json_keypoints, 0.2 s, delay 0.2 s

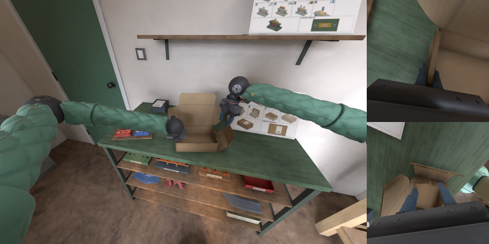R 728 -203 161, 5 10 -99, -88 -46 -9, 51. L 720 68 28, 54 1 -84, 3 -100 0, 9. Base. Head 3 35. Camera 152 4 562, 81 4 -58, 5 -100 0
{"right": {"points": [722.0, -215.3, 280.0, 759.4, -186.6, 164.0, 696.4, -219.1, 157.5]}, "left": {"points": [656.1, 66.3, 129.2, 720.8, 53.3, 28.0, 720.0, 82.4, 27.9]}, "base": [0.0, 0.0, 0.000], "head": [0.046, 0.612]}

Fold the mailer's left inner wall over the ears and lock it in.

{"right": {"points": [738.5, -326.1, 272.0, 756.5, -261.6, 166.3, 721.5, -320.8, 148.1]}, "left": {"points": [654.9, 65.0, 128.6, 720.4, 54.5, 27.8, 719.7, 78.9, 27.8]}, "base": [-0.1, 0.1, 0.001], "head": [0.043, 0.612]}
